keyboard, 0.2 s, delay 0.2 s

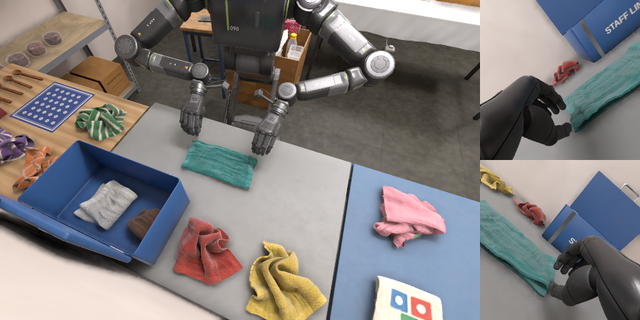R -170 673 572, -8 87 -49, -14 -50 -85, 22, tips 15 28 125, 21 65 125, 4 66 125, -13 66 122, -28 68 109. L 63 673 487, -25 87 -44, 43 50 75, 22, tips 15 -28 125, 20 -65 125, 4 -66 126, -13 -66 122, -28 -68 109. Base. Camera 1514, 0 84 54, 100 0 0

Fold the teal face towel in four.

R> d3 r3 s3 i1 q3 z21 thumb 0 -9 0 index 0 9 0 middle 0 9 0 ring 0 9 0 little 0 9 0 L> d7 r4 s2
